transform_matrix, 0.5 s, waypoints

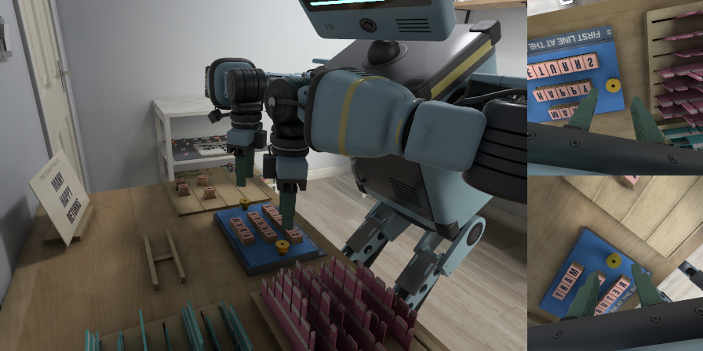R 450 -67 98, 0 -1 -100, -70 -72 0, 45. L 461 134 100, 1 1 -100, 44 90 2, 45. Base. Camera 752 587 398, -44 -82 -38, -89 46 3
right matrix: 0.718 -0.697 0.004 0.450 -0.697 -0.718 -0.005 -0.067 0.007 0.001 -1.000 0.098; gripper: 0.045
left matrix: -0.898 0.439 0.012 0.461 0.439 0.898 0.014 0.134 -0.005 0.018 -1.000 0.100; gripper: 0.045
base: 0.000 0.000 0.000

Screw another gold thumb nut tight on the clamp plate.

right matrix: 0.852 -0.524 0.002 0.431 -0.524 -0.852 -0.001 -0.091 0.002 0.000 -1.000 0.184
left matrix: -0.972 0.236 0.009 0.444 0.236 0.972 0.009 0.161 -0.007 0.011 -1.000 0.188
